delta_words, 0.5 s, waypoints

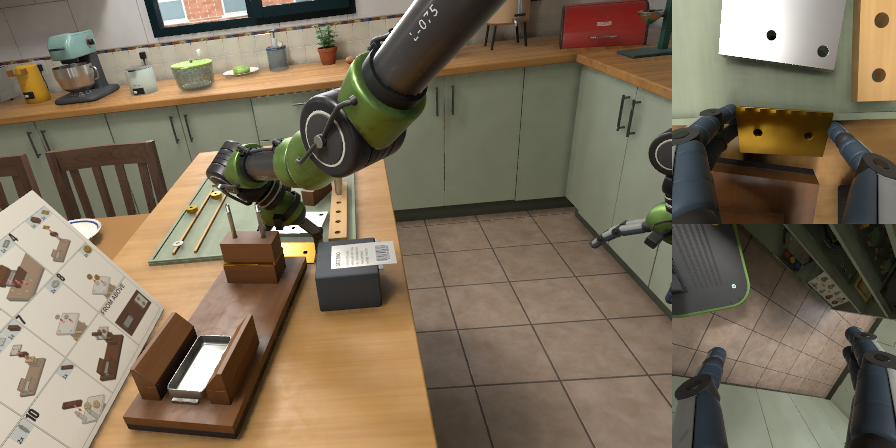R 484 530 711, -25 91 34, -55 -42 73, 126, tips 0 -75 146, 12 74 147, -12 74 147. L -150 507 856, 1 95 30, 99 4 -15, 96, tips 0 57 146, 12 -57 146, -12 -56 147. Base. Camera 1386, -5 47 88, 99 11 0

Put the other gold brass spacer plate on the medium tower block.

R right 0i500500500m500500500 L left 2 up 14 away 2 ccw 1 close 16t500480500i500518501m500518501 B500500500
